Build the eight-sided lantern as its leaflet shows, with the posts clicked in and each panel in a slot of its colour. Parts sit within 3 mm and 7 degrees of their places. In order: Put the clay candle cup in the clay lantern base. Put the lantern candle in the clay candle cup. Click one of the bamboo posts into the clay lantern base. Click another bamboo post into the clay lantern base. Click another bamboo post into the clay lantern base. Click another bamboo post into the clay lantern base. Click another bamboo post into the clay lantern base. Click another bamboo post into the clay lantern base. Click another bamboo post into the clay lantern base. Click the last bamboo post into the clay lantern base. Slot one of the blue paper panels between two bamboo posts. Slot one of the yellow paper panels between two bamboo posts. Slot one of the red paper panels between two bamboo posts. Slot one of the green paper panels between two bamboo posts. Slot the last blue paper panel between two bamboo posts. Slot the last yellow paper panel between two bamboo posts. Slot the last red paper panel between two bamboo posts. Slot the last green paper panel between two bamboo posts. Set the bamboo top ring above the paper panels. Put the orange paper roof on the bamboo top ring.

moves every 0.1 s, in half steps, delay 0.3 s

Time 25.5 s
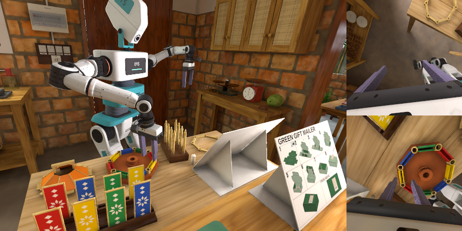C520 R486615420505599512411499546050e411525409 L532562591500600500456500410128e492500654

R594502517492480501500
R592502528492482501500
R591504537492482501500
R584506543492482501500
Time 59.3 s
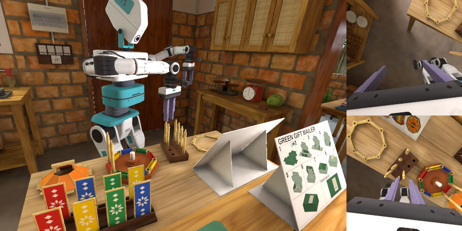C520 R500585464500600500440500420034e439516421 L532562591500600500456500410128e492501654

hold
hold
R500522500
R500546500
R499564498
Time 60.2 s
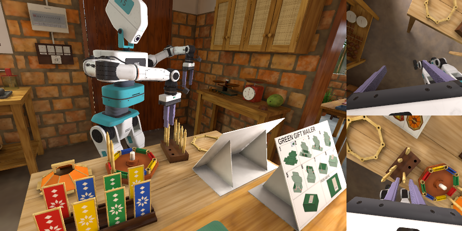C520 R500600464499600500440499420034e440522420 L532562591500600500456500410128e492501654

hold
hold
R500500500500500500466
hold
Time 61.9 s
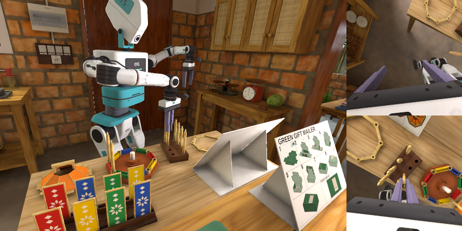C520 R500597464500600500440500420013e439522420 L532562591500600500456500410128e492501654

R475474456
R461482433
R450486415500498500500
R446492408
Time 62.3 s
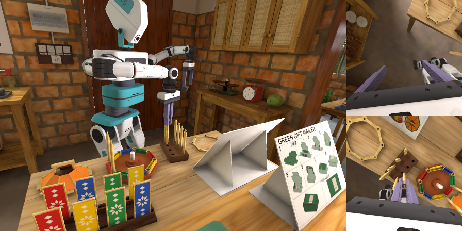C520 R497590459500600500440500420013e434518417 L532562591500600500456500410128e492500654

R445494407
R445496407499498503500
R446496408
R444498409500498500500
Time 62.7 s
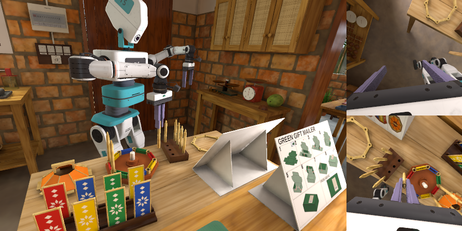C520 R486587439501600500441501419013e416519410 L532562591500600500456500410128e492500654

R443500407500498500500
R446504408498498501500
R450506413498498501500
R459508427
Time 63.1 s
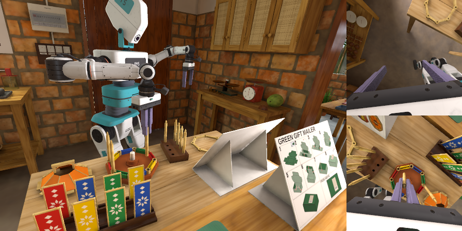C520 R472587415500600500443501418013e399521408 L532562591500600500456500410128e492500654

R468512443500498500500
R480516467
R490518484
R496510495
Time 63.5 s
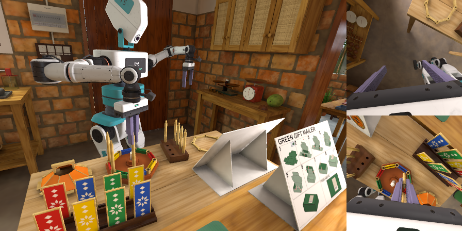C520 R464589400500600501444501417013e389523408 L532562591500600500456500410128e492500654

hold
R500500500
hold
hold
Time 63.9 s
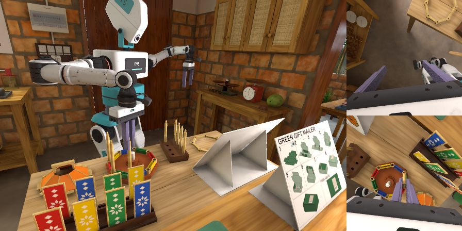C520 R463591399500600500444500417013e388523408 L532562591500600500456500410128e492500654

R500502500
R501506502
R501510502
R502512499
R502510499e501496502
R500510500e498496501
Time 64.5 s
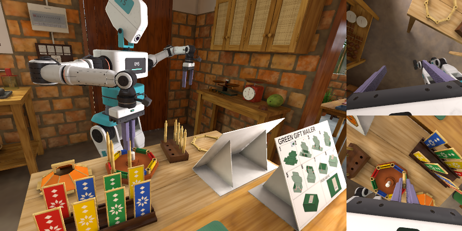C520 R463592399500600500444500417013e388523408 L532562591500600500456500410128e492500654

R500510500e498498501
R500510500
R500510500
R500510500
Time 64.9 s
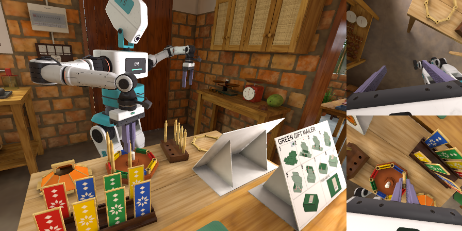C520 R463595399500600500444500417013e388523408 L532562591500600500456500410128e492501654

R500510500
R500510500
R500512500
R500512500
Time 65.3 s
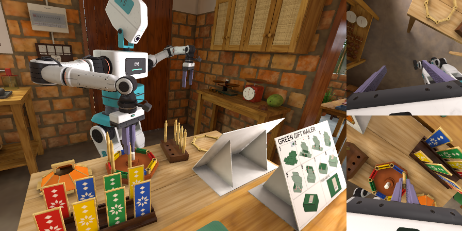C520 R463597399500600500444500417013e388523408 L532562591500600500456500410128e492501654

R500510500
R500510500
R500514500
R500518500
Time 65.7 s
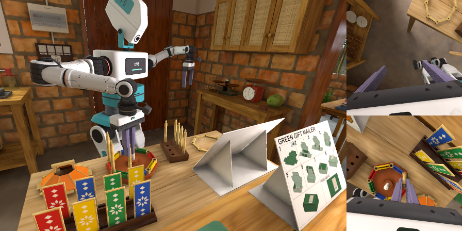C520 R463599399500600500444500417013e388524408 L532562591500600500456500410128e492501654

R500524500
R500526500
R501502497
hold
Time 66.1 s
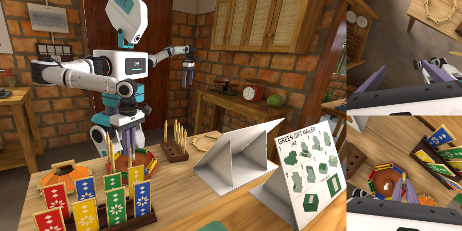C520 R463599399500600500444500417013e389524408 L532562591500600500456500410128e492501654

R500502500
hold
hold
hold
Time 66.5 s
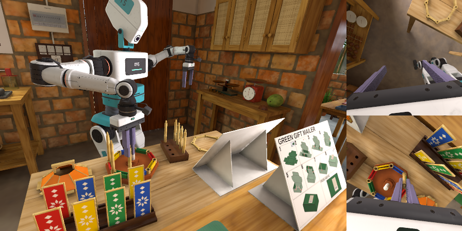C520 R463599399500600500444500417013e388524408 L532562591500600500456500410128e492501654

R500498500
R500496500
hold
hold
R500496500500500500521
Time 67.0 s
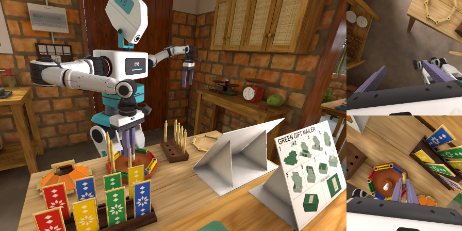C520 R463599399501600500444500417013e388524408 L532562591500600500456500410128e492501654

hold
hold
hold
hold
hold
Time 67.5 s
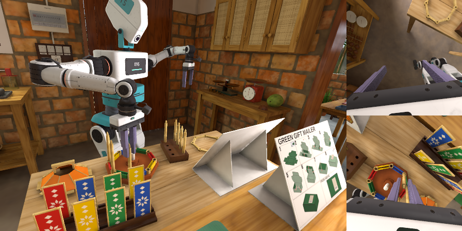C520 R463599399501600500444500417034e388524408 L532562591500600500456500410128e492501654

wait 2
R500478500
R501454502
R501428504
R505412509501500502500
R511412528503498503500
